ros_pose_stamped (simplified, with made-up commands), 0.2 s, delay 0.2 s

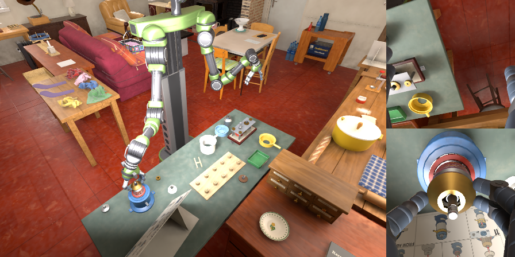R 458 -721 941, 0 0 -100, -9 100 0, 51, tips 0 -35 145, 12 33 146, -12 34 146. L 385 479 1067, 0 0 -100, 34 94 0, 126, tips 0 75 145, 12 -74 147, -12 -74 147. Base. Camera 1136 -902 1875, -56 51 -66, 69 72 -3
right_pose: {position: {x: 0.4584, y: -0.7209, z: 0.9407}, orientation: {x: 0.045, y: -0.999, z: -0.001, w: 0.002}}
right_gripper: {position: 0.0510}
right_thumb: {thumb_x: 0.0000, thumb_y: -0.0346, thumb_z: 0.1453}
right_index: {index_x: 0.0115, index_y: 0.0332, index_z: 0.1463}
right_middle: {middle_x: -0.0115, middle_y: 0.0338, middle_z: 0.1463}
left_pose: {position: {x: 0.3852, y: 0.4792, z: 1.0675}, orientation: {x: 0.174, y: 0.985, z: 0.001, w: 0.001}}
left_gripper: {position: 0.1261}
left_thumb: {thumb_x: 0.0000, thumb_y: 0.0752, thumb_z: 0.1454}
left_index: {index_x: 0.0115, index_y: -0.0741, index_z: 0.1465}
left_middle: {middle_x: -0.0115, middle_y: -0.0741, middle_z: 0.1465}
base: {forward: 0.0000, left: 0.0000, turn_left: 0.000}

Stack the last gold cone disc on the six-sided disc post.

right_pose: {position: {x: 0.4586, y: -0.7192, z: 0.9392}, orientation: {x: 0.045, y: -0.999, z: 0.000, w: 0.001}}
right_gripper: {position: 0.0362}
right_thumb: {thumb_x: 0.0000, thumb_y: -0.0300, thumb_z: 0.1445}
right_index: {index_x: 0.0115, index_y: 0.0302, index_z: 0.1462}
right_middle: {middle_x: -0.0115, middle_y: 0.0299, middle_z: 0.1456}
left_pose: {position: {x: 0.3849, y: 0.4790, z: 1.0676}, orientation: {x: 0.174, y: 0.985, z: 0.001, w: 0.001}}
base: {forward: 0.0000, left: 0.0001, turn_left: 0.000}
